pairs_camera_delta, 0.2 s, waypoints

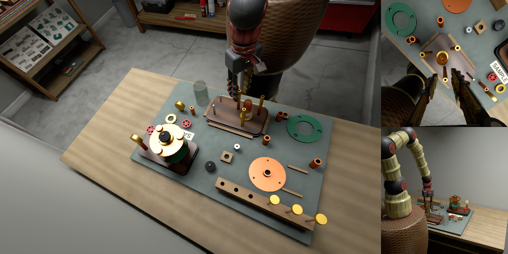R 174 -126 644, 17 49 85, -89 45 -8, 36. Base. Camera 668, -19 -49 -85

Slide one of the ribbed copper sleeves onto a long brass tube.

position x=-3 y=-11 z=-22 rotation rx=-0.1 ry=-0.3 rz=-0.4 | base forward=+0 left=+0 turn_left=+0.0
